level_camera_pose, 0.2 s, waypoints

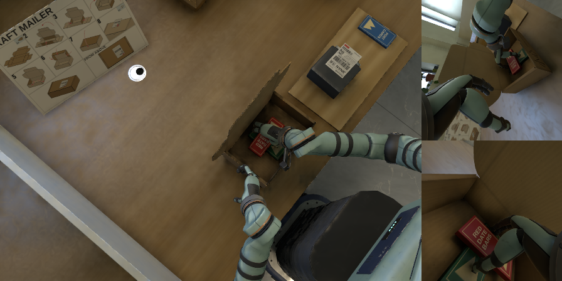R 181 1390 312, -1 100 1, -78 -1 63, 70, tips 12 -2 105, 18 81 106, 3 80 105. L 86 1246 143, -41 90 13, -20 5 -98, 66, tips 12 -1 105, 18 -79 105, 3 -79 105. Base. Camera 1422, 0 98 21, 100 0 0
R545847328499600501422499563070t500500500i500500500m500500500 L522811286459590513480505402066t500500500i500500500m500500500 B500500500

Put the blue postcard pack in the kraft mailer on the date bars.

R545847328499600501422499563071
